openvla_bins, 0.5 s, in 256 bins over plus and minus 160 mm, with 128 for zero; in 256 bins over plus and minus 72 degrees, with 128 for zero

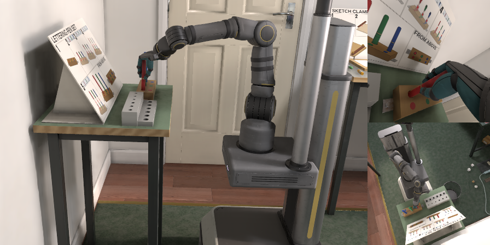R -145 -170 1475, -20 84 50, -70 -48 53, 7, tips 13 30 104, 19 50 105, 3 47 105. Base. Camera 472, 4 -93 -37

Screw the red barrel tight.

128 119 124 129 125 127 0 128 128 128 128 128 128 128 128 128 128 128 128
